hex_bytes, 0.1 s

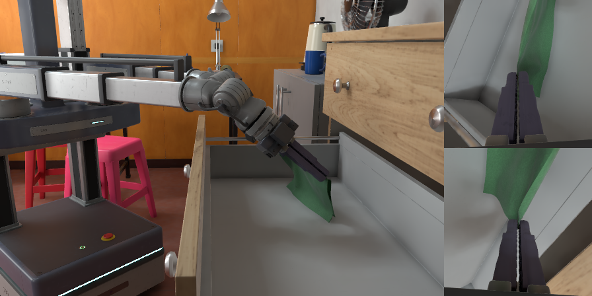R 200 254 752, 76 64 -12, 62 -67 41, 2. L 154 255 935, 67 64 -39, -74 49 -47, 2. Camera 922, 0 26 97, 100 0 0

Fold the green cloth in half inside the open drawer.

8217107C78AA827807F3C7D58ED7E677E78A817F50
